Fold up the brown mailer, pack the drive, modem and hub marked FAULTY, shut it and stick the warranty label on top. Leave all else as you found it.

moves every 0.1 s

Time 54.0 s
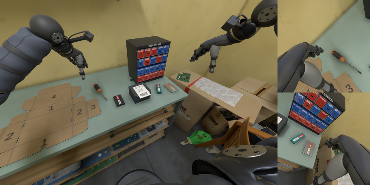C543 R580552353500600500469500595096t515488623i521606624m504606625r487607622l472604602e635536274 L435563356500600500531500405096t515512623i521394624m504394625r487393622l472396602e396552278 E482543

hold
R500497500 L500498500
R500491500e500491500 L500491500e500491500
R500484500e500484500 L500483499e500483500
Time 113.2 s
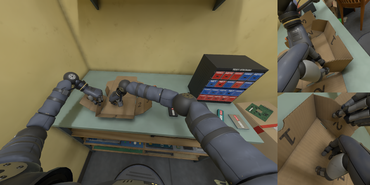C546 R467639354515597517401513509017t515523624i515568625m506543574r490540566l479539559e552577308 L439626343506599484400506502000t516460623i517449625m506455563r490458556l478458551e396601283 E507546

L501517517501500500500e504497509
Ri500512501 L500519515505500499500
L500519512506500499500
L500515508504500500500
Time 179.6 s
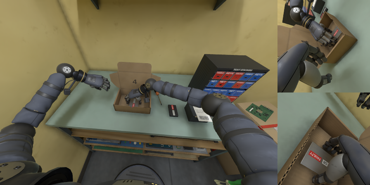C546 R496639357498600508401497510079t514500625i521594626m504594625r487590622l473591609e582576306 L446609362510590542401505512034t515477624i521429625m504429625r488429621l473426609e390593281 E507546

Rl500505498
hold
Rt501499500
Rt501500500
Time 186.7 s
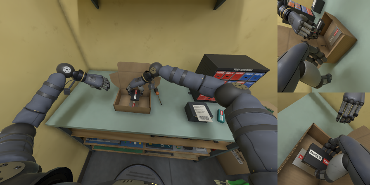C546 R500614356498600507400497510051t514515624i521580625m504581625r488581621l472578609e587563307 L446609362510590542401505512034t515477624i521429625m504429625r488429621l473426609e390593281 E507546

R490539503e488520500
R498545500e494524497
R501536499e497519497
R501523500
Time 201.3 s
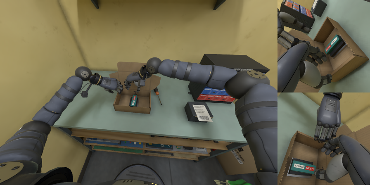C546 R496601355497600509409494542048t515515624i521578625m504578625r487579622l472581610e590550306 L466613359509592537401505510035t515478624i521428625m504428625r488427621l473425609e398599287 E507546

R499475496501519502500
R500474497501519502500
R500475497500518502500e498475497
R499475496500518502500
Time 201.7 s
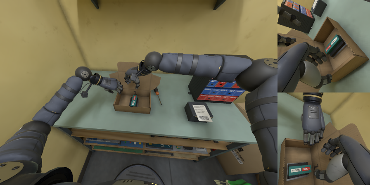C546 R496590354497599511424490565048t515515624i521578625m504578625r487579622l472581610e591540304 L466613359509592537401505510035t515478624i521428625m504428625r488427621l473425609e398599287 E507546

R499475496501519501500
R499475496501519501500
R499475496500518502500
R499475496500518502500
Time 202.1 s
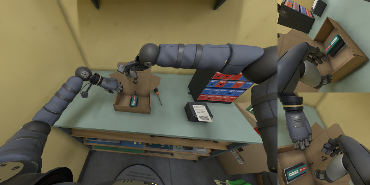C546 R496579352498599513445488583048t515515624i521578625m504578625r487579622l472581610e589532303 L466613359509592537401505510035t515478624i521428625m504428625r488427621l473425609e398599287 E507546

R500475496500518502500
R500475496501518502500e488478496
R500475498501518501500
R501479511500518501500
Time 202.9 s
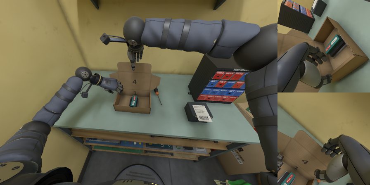C546 R498564364501599515494485599048t515515624i521578625m504578625r487579622l472581610e575521303 L466613359509592537401505510035t515478624i521428625m504428625r488427621l473425609e398599287 E507546

R505488535501516502500
R503492522501510501500
R502497508501504500500
hold
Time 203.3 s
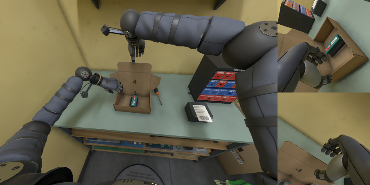C546 R499561374502599515510485598048t515515624i521578625m504578625r487579622l472581610e568521303 L466613359509592537401505510035t515478624i521428625m504428625r488427621l473425609e398599287 E507546

hold
R500500499
hold
R500509502t500506500i500495500m500495500r500495500l500496500 L500510500t500498500i500501500r500502500l500502500
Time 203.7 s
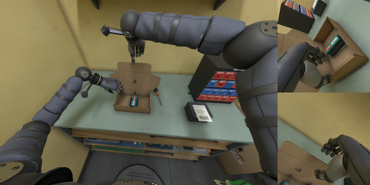C546 R499561374502599516510484598048t515515624i521578625m504578625r487579622l472581610e568521303 L466613359509592537401505510035t515478624i521428625m504428625r488427621l473425609e398599287 E507546

R500525504 L500529500t500491499i500504500m500502500
R501532505t500505500i500495500m500495500r500495500 L501541500t500497500i500501500m500500501
R501527504t500504500i500496500m500496500r500496500l500496500 L500540500t501491498i500505499m500503500
R500516502t501509498i500495499m500498499l500495500 L500528499t500504501i500499500m500501500
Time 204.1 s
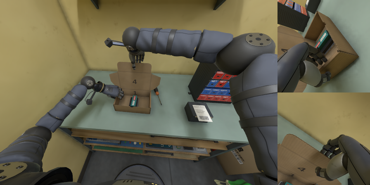C546 R499572376502599516510484598034t515522624i521571625m504572625r488572622l472576610e568526305 L466629359509593537401505510025t516470623i521432625m504430625r488429621l473427609e399603282 E507546

Rt500502500i500498500m500498500l500498500 L500512499
Rt500507499i500496500m500498500l500498500
Rt501516496i500491498m500495499 L500499500
Rt500497500i500501500m499500500
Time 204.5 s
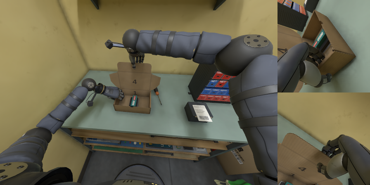C546 R499573376502599516510484598016t516535622i521564624m504568624r488571622l472573610e568527306 L466631359509592537401505510032t515476625i521430625m504430625r488429621l473427609e399604282 E507546

Rt499499502i500498501m500496501r500494500l500495500 Lt500491500i500508500m500508500r500508500l500508500
R500500500m500497501 Lt500487500i500511500m500512500r500512500l500511500
Ri500496500m500496500r500494500l500495500 Li500512500m500512500r500511500l500512500
Rt500504500i500494500m500495500r500494500l500494500 Lt501489497i500505499m500503499l500506500
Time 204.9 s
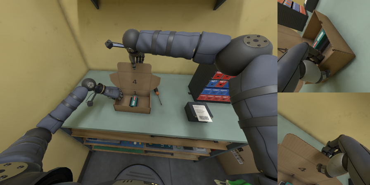C546 R499573376502599516510484598018t515530625i521563625m504565625r488565622l472567610e568527306 L466631359509592537401505510010t515466625i521441625m504442625r488441622l472439610e399604282 E507546

Rt500505500m500495500r500494500l500494500 Lt502477490i499510495m500503497r500503500l500503500
Rt500505500i500495500m500495500r500494500l501494500 Lt503475488i499510495m500504497
Rt500505500i500494500m500495500r500494500l501494500 Lt502480491r501505498
Rt500505500i500494500m500495500r500494499l500494500 Lt503473486i500516494m500507497r501508497
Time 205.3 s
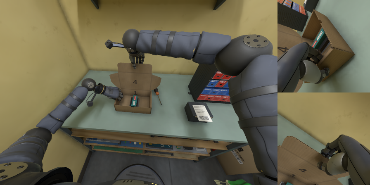C546 R499573376502599516510484598006t515536625i521557626m504558625r487557622l473559610e568527306 L466631359509592537401505510005t516461623i520442624m504441624r488441622l472440610e399604281 E507546

Rt500505500i500493500m500495500r500494499l500494500 Lt504471485i500516493m500508497
Rt500505500m500495500r500495500l500495499 Li499517493m501509497l500502500
Rt500501499i500497499m500495500r501500500 Lt503472486m501508497
Rt502518493i499490496m500497498r501497499 Lt502474487i499515494
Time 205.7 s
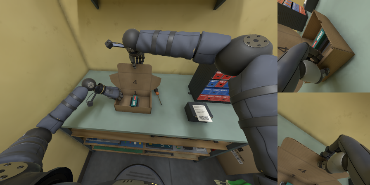C546 R499573376502599516510484598000t515537625i521551626m504552626r488554622l472554609e568527306 L466631359509592537401505511004t516461623i520443624m504442624r488442622l472442610e399604281 E507546

Rt504534483i498483492m500494496r501495498 Lt502475489i500514495m500507497r501506497
Rt507546472i498478488m501492494r500495498l501499500 Lt502477490i500512495m500506497
Rr500495498 Lt501479491i499511496m500505498
Rt506545473i497477487m500491495l501498500 Lt501481492i499510496r500505498
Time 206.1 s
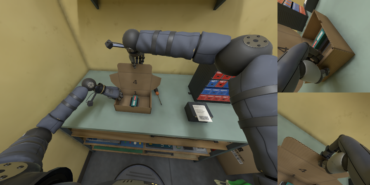C546 R499573376502599515509484598000t515540624i521552626m505553624r487553622l472554609e568527306 L466631359509592537401505511004t516462623i521443624m504442624r488442621l472442610e399604282 E507546

Rt506543474i498475487m500490495r501493497 Lt501482493m500504498r500504498
R501500499503500500500l501497499e501494498 Lt501484494i499509497
R500500498508501500500e503494498 Ll501501499
R500501497514501499500
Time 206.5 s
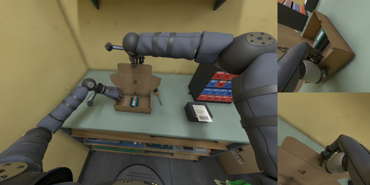C546 R499573376502598521509479597000t515540624i521552626m505553624r487553622l472554609e569526305 L466631359509592537401505510005t516462623i521443625m504442624r488442621l472442609e399604282 E507546

R500502496517501498500
R500503494518501498500
R500504493518501498500
R500505491518501498500e497498499
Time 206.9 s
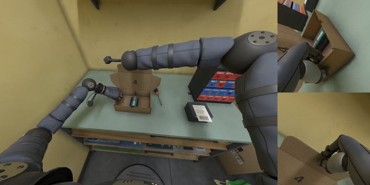C546 R499574374505588547508452588000t515540624i521552626m505553625r487553622l472556610e570525305 L466631359509593537401505510005t515462623i521443625m504442624r488442621l473442609e399604282 E507546

R500506490518501499500e494499500 Lt501482493i499510496m500505498
R500506490517501499500
R500506492514501499500
R500506494512501499500
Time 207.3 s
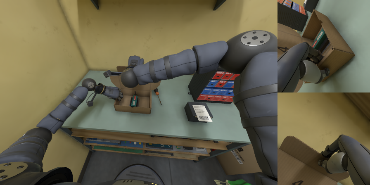C546 R498575371506575565506434575000t515541624i521552626m505553625r487553622l472556610e568525305 L466631359509593537401505510005t515462623i520443624m504442624r488442621l473442609e399604282 E507546

R501506495511501499500m500491495r501492496l501494498
R501507494513502499500 Ll499500500
R500509493516502499500e490520507
R500512492519501499500e491529509
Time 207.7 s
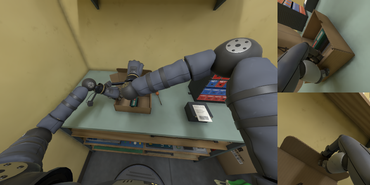C546 R498576368508561579505420560000t515541624i521552626m505553625r487553622l472555610e565529307 L466631359509592537401505510005t515462623i520443624m504442624r488442621l472442609e399604282 E507546

R500513491520501499500e490533509
R500515491518501499500e490534508
R500516492516501499500e492536507
R500517494514501499500t507542475m500491496e492533505
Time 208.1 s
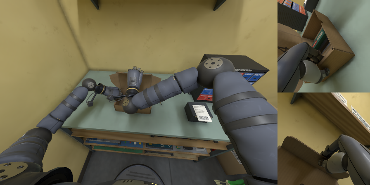C546 R498581365509538592502408538000t515541624i521552626m505553625r487553622l472554609e562542310 L466631359509592537401505510005t515462623i520443624m504442624r488442621l472442609e399605282 E507546

R500518495512501500500e491529503
R500518496508501500500e494526502 Lt501483494i500509497l501501500
R501518498505501500500e496522501
R501515499e499518501
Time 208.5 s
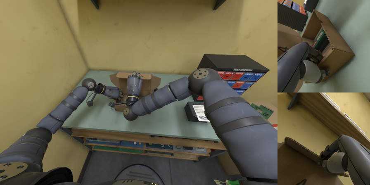C546 R498585363509528596502404528000t515541624i521553626m505553625r487552621l473551608e560551311 L466631359509592537401505510005t515462624i521443625m504442624r488442621l472443609e399604282 E507546

Re500511500 Lm501504499
Lt501485495i500508497
Lt501486495
Lt501487495i500507497
R501502501t502523490i499486494m500495498r501496498 Lt500493498i500504499m500502499r500502499
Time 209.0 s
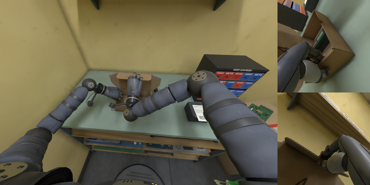C546 R498586363509526596502404526000t515541624i521553626m505553625r487552621l473550608e560554311 L466631359509592537401505510005t515462624i521443625m505442625r488442621l472443609e399605282 E507546

R501496498t500499500i500499500m500499500r500499500e507504501 Lt499500500i499500500m499500500r500499500
R501491498496501501500t500499500i500502500m500502500r500502500l500502500e512507500 Lt500501500i500498500m500498500r500498500l500498500
R501489502493501501500t500498499i500503500m500503500r500503500e515502500 Lt500502500i500497500m500497500r500497500l500497500
R501488505490500501500t500498499i500507501m500504500r500504500l500503500e516499500 Lt500503500i500496500m501496500r500496500l500495500
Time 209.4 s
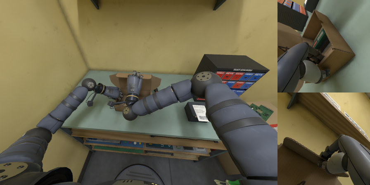C546 R498583362510531594503405531001t515537625i521553626m505555625r487554621l473552608e564555311 L466631359509592537401505510010t515464624i521440625m504440625r488440621l472441609e399604281 E507546

R501488505488500501500t500493499i500510499m500508500r500508500l499508500e516497500 Lt500509500i500493500m500493500r500493500l499489500
R500486495490500501500t500486500i500520498m500515501r500512500l499518501e511493499 L500493500t500512500i500490500m500490500r500490500l500487500e499499500
R498482477495500501500t500486500m499515500r501510500l499519501e503489500 L500480500t500510500i500492500r500492500l500490500e499495506
R505485471496499503500i500510499m499508500r500510500l501515500 L500470499t500506500i500495500
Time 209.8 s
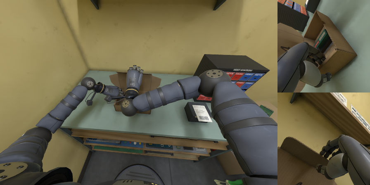C546 R498577359509544589504410544029t515525624i521570625m505569625r487566621l472569609e568552310 L466627359509592537401505510031t515476624i521430625m504430625r488429621l472428609e399603282 E507546

R519491482492497507500r500507500l500506500 L500467499l500498500
R532496494488495510500t500499500l500501500 L499472500497497498500
R537499499487494511500i500499500e554498487 L496479502493491495500
R536500499487494511500e553496483 L492484503490488493500e496496500
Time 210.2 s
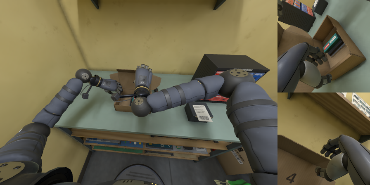C546 R506575354499556583511417555035t515521624i521573625m504571625r487572621l473575609e585550308 L466616359509593535401508507034t515478624i521428625m504429625r488428621l472426609e398600286 E507546

R533499497487494510500e554497479 L489485502490487492500
R533498497487494510500e552498475 L488485502490486492500e496493496
R534500497487494511500e552500470 L490488501489486493500
R536499499488495511500e548498467 L491485503490486493500
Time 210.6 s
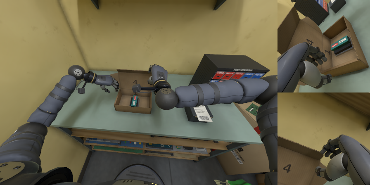C546 R522575352480570568517434573035t515521624i521572625m504571625r487573621l473575609e608549297 L461609360515596521404519482035t515478624i521428625m504429625r488428621l472426609e396598285 E507546

R536501498487495511500e545498463 L491487502489487492500
R534499498487494511500 L489485503490486492500
R533500498487494510500 L489486502490486492500
R532501501487494510500 L490485501490487492500
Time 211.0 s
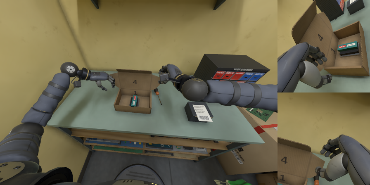C546 R536576351464578551520453586035t515521624i521572625m504571625r487573621l473575609e626549280 L457602360524597510413526459035t515478624i521428625m504429625r488428621l472426609e394596284 E507546

R528503507487494511500 L490486502489487493500
R520505515487494511500 L490487502489486493500
R512508523487494511500e502495495 L489487502490486492500
R508510527487494510500e498495503 L489487502490487492500
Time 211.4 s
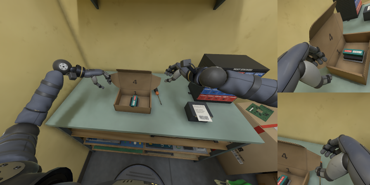C546 R545578356447579532518474595035t515521624i521572625m504571625r487573621l473575609e632548272 L453596360534594501426527438035t515478624i521428625m504429625r488428621l472426609e391595282 E507546

R507510529487494510500e494495509 L489487502490487492500
R507511529487495511500e492496512 L490487504490486493500
R508512528487495511500 L492489507489486493500
R499516523490496509500 L494489513489487492500
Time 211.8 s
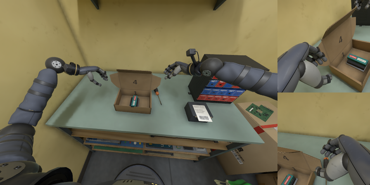C546 R547582367435574514513492599035t515521624i521572625m504571625r487573621l473575609e629547276 L450592361543590496441525423035t515478624i521428625m504429625r488428621l472426609e390593281 E507546

R483525515495498505500 L497492517490487492500
R473529507498499502500e485508519 L499494520490486492500
R474526502 L499494521490486492500
R482516500 L498493520490487493500
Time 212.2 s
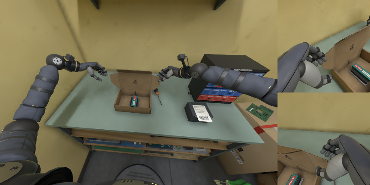C546 R540592372429571506510500600035t515521624i521572625m504571625r487573621l473575609e623551284 L449588369555583492461517410035t515478624i521428625m504429625r488428621l472426609e392592285 E507546

R492508500 L499493520490487493500
R499501500 L500494520490486493500
L499493520490486492500
L506502515492489494500
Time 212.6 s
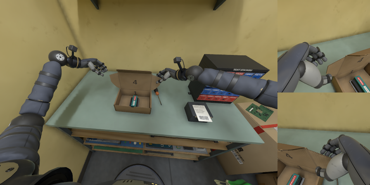C546 R536596372429571507510500600035t515521624i521572625m504571625r487573621l473575609e622552285 L448585379567574492484504401035t515478624i521428625m504429625r488428621l472426609e395590291 E507546

L520518507495493496500
L527527501
L526525498
L517516498
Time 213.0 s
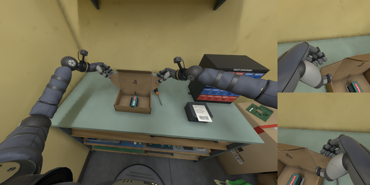C546 R536595372430571507510500600035t515521624i521572625m504571625r487573621l473575609e622552285 L457592381570571493490500401035t515478624i521428625m504429625r488428621l472426609e399595291 E507546

L507507498
hold
hold
L500500500
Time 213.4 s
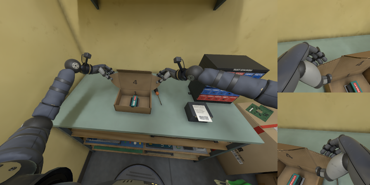C546 R536595372430571507510500600035t515521624i521572625m504571625r487573621l473575609e622552285 L460595380570571493490500401035t515478624i521428625m504429625r488428621l472426609e400596290 E507546

R501500500t500504500i500497500m500495500r500495500l500495500 L501500500t500495500i500504500m500504500r500504500l500505500
R502500500 L502500500
R503500499t500504500i500497500m500495500r500496500l500495500 L502499499t500495500i500504500m500504500r500504500l500505500
Rt500504500i500497500m500495500r500496500l500495500 Lt500496500i500504500m500504500r500504500l500505500
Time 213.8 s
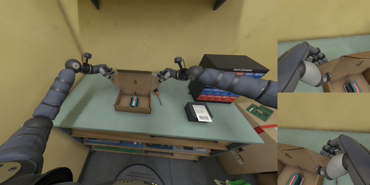C546 R537595372430571507510500600027t515525624i521569625m504567625r487568621l473570609e623552285 L460595380570571493490500401026t515473624i521432625m504433625r488432621l472431609e400597291 E507546

Ri500497500m500495500r500496500l500495500 Lt500496500i500504500m500504500r500504500l500505500
Rt500503500i500497500m500495500r500496500l500495500 Lt500496500i500504500m500504500r500504500l500505500
Rt500504500i500497500m500495500r500496500l500495500 Lt500496500i500504500m500504500r500504500l500505500
Ri500497500m499500500r500496500l500495500 Lt500496500i500504500m500504500r500504500l500505500
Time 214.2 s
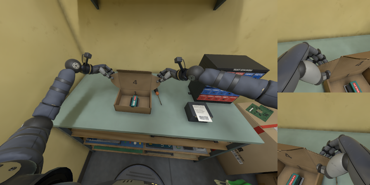C546 R537595372430571507510500600017t516530624i521565625m504560625r487562621l473562609e623552285 L460595380570571493490500401015t515468624i521438625m504438625r488438621l472438609e400597290 E507546

Rt500504500i500497500m500501500r500495500l500495500 L500500500t500496500i500504500m500505500r500504500l501505500
Rt499504500i500497500r500495500l500495500 Lt500496500i500504500m500505500r500504500l501505500
Rt499504500i500497500r500495500l500495500 Lt500496500i500504500m500505500r500504500l500505500
Rt500504500i500497500r500495500l500495500 Lt500496500i500504500m500505500r500505500l500505500
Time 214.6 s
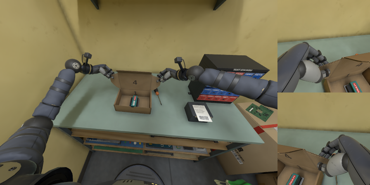C546 R537596372430571507510500600011t515535624i521561625m504562625r487557622l473556609e623552285 L460595380570571493490500401005t516463624i521443625m504444625r488443621l472445609e400597291 E507546

R499500499500502500500t500504500i500496500r501500500l500496500 L500500499500498500500t499496500i500505500m500505500r500505500
R499501496500508499500t500504500 L500501496500491500500t499496500i500505500m500503500r500505500
R499501493500515499500t500504500i500496500r500502500 L500501493500485500500t500499500m500501500r500505500l500501500
R498500492500518500500t500504500i500496500e501508500 L500501491500482500500t502482492i499507496m500504497r500502499l500502500
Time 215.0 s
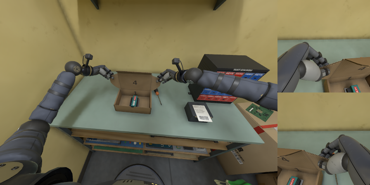C546 R537596370432571517524500597004t515539624i521556625m504562625r487558622l473553609e623553284 L460595379570571504505500400001t515463625i521448625m504447626r487447622l472447609e398598287 E507546

R497501492500519501500t500504500i500496500e498509502 L501502491499481500500t504466482i499514492m500509495r501505498e495503491
R497501492500519501500t500501500 L502501492499481500500t506457474i499519490m500511494r501508496e496505490
R496501492500519500500t502517493i499492497m500495498r501496499l500503500 L502501492500481500500t506460476m501512494
R495501492500519500500t504531483i499484492m500491496r501494498 L503501491500481500500r502509496
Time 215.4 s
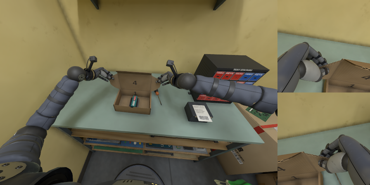C546 R536596368439571536550500586000t515542624i521554625m504559624r487560623l473554609e621557286 L461596376566571523533501405000t515459624i519448624m505447625r486446622l473449609e396600283 E507546

R494501492500519500500t506540475i498479489m500489495r501491496 L504501491499481500500i500519490
R493500492499519500500r501490496 L505501491499481499500
R491500492499519500500t507537477l500499500e478502519 L506502490500481499500r501508496
R489501492500519500500i497479489e474501521 L508502490500481500500
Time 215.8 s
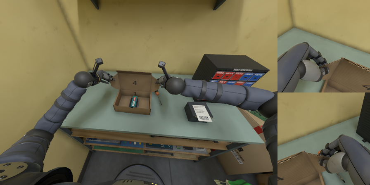C546 R534596365452571551572500569000t514544623i522554625m504558624r487560622l473555609e614559292 L462596372557571542558501418000t515459624i520448625m506447625r488447622l473449609e400605282 E507546

R488501493500519500500i497478489e472503521 L510501490499482500500
R485500494499518501500e469503521 L512501491499483500500
R483501495499516501500e467501520 L514502492499484500500i500522489r501505498
R481501496500514500500i498476487r501493497e467504518 L517502493499486499500
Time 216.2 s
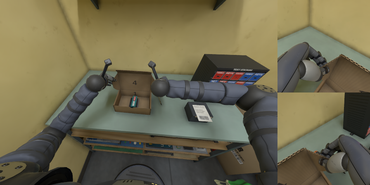C546 R530596363464570561586500550000t515544623i521556626m504557623r488556621l473555609e602560300 L465596370546571554575501434000t516458623i520446625m506447625r488450620l473449609e409609287 E507546

R481501498499511500500e469505515 L518502494499490499500
R486501499499505500500i498473486m501493497r500497499e480502509 L514502497499495500500i499524488r500501500
hold
Lt503463477r500501500
